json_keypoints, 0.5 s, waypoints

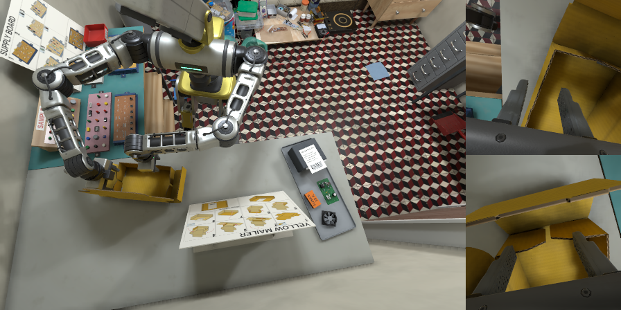R 518 -281 80, 1 0 -100, -100 -5 -1, 75. L 431 -114 104, 0 0 -100, 99 17 0, 41. Base. Camera 626 207 935, -32 -2 -95, -14 99 3
{"right": {"points": [516.7, -280.4, 200.3, 565.1, -278.1, 80.8, 470.4, -283.1, 79.9]}, "left": {"points": [430.9, -114.4, 224.3, 460.8, -109.1, 104.3, 401.1, -119.4, 104.3]}, "base": [0.0, 0.0, 0.000]}

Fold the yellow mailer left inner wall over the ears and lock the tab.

{"right": {"points": [516.9, -281.3, 192.4, 563.2, -278.5, 72.0, 468.5, -283.6, 72.8]}, "left": {"points": [443.9, -56.0, 267.9, 469.4, -34.5, 147.4, 417.0, -81.7, 148.5]}}
